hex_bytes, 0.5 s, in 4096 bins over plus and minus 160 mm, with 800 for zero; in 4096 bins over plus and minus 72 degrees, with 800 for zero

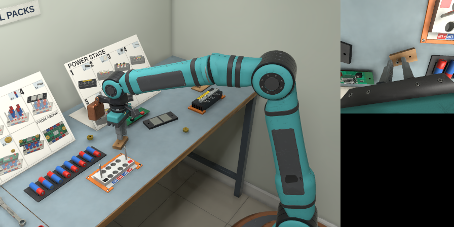R -196 816 1093, 0 100 1, -39 1 -92, 24. Camera 850, 0 55 84, 100 1 0

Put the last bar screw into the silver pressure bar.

8038037CE7F2808800FFF
